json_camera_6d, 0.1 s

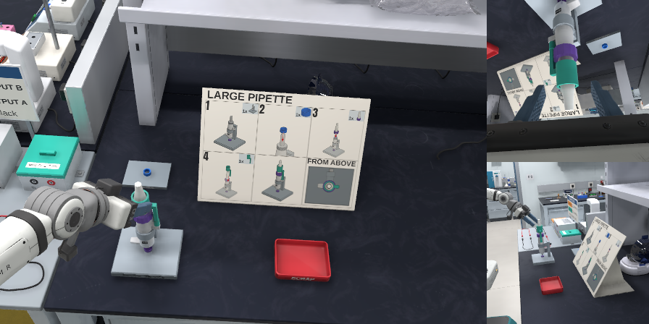R -225 76 923, 29 -1 96, -89 -37 27, 65. Camera 977, 6 -68 -73
{"arm": {"position": [-0.225, 0.076, 0.923], "rotation": [-0.349, 0.930, 0.114, -0.891, -0.367, 0.266], "gripper": 0.065}}

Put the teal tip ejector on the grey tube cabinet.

{"arm": {"position": [-0.218, 0.077, 0.946], "rotation": [-0.352, 0.929, 0.114, -0.889, -0.370, 0.269], "gripper": 0.051}}
